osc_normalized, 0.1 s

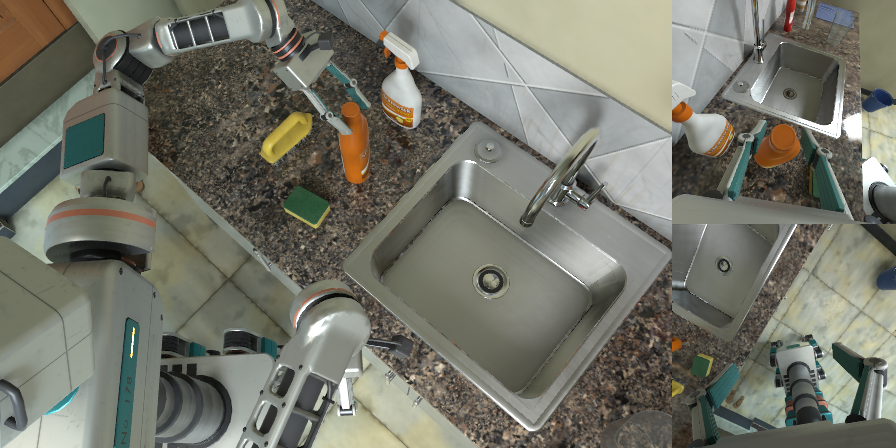R 494 23 488, 0 0 -100, 0 -100 0, 144. L 522 524 409, 56 -39 -73, -58 -81 -1, 60. Camera 560 -123 1423, -7 37 -93, 99 -4 -9

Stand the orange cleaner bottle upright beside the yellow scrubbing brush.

[0.000, 0.000, 0.000, 0.000, 0.000, 0.000, -1.00, 0.002, 0.003, 0.003, 0.000, 0.000, 0.000, 0.17]
